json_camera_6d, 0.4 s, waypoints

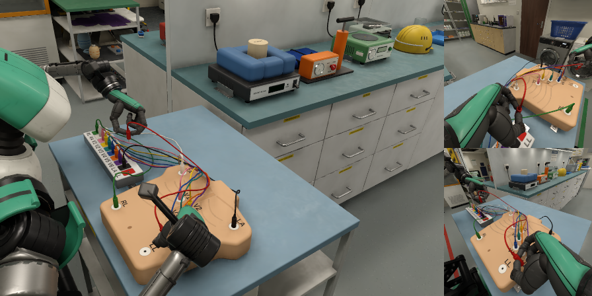R -120 179 745, -59 50 63, 46 -43 78, 0, tips 19 36 106, 19 57 108, 7 45 62, -10 43 56, -22 42 51. L -260 -31 1017, -3 100 -8, -100 -4 -7, 1, tips 17 -35 106, 18 -58 108, 7 -45 62, -10 -43 56, -22 -42 50. Base. Camera 1523, 5 -84 -53
{"right": {"position": [-0.120, 0.179, 0.745], "rotation": [-0.662, -0.749, -0.027, 0.457, -0.432, 0.778], "gripper": 0.000, "thumb": [0.019, 0.036, 0.106], "index": [0.019, 0.057, 0.108], "middle": [0.007, 0.045, 0.062], "ring": [-0.010, 0.043, 0.056], "little": [-0.022, 0.042, 0.051]}, "left": {"position": [-0.260, -0.031, 1.017], "rotation": [0.076, -0.076, -0.994, -0.997, -0.038, -0.074], "gripper": 0.001, "thumb": [0.017, -0.035, 0.106], "index": [0.018, -0.058, 0.108], "middle": [0.007, -0.045, 0.062], "ring": [-0.010, -0.043, 0.056], "little": [-0.022, -0.042, 0.050]}, "base": [0.000, 0.000, 0.000]}

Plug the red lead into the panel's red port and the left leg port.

{"right": {"position": [-0.156, 0.190, 0.768], "rotation": [-0.591, -0.793, -0.149, 0.427, -0.465, 0.776], "gripper": 0.000, "thumb": [0.020, 0.041, 0.104], "index": [0.019, 0.052, 0.105], "middle": [0.007, 0.045, 0.063], "ring": [-0.010, 0.043, 0.056], "little": [-0.022, 0.041, 0.051]}, "left": {"position": [-0.279, 0.023, 1.032], "rotation": [0.032, -0.222, -0.974, -0.999, -0.030, -0.025], "gripper": 0.000, "thumb": [0.018, -0.042, 0.103], "index": [0.020, -0.051, 0.105], "middle": [0.007, -0.045, 0.063], "ring": [-0.010, -0.043, 0.056], "little": [-0.021, -0.042, 0.051]}, "base": [0.000, 0.000, 0.000]}
